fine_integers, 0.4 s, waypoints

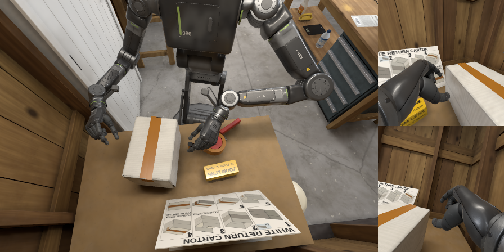R 505 -249 246, 57 63 -52, 66 2 75, 34, tips 15 13 124, 15 80 125, 6 44 74, -10 40 66, -21 39 60. L 447 53 215, 39 -61 -69, -91 -16 -38, 34, tips 15 -13 125, 15 -80 126, 6 -43 74, -10 -40 66, -22 -39 60. Base. Camera 694 134 874, -43 -14 -89, -23 97 -4
50502,-24948,24571,15227,21570,14676,3377,1524,1310,12437,1514,7991,12519,577,4384,7442,-980,4011,6616,-2144,3914,5998,44705,5264,21538,19576,-19094,11414,3364,1469,-1301,12481,1526,-7989,12557,618,-4341,7393,-1002,-4047,6598,-2171,-3910,5952,0,0,0

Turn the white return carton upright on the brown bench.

49300,-24203,18571,14945,21778,14666,3353,1529,1367,12436,1516,7948,12507,576,4379,7461,-1001,4005,6600,-2097,3978,5973,45161,3317,18538,19878,-18869,11390,3366,1454,-1305,12484,1525,-8005,12558,615,-4417,7468,-1034,-4018,6670,-2138,-3931,6002,20,-23,2
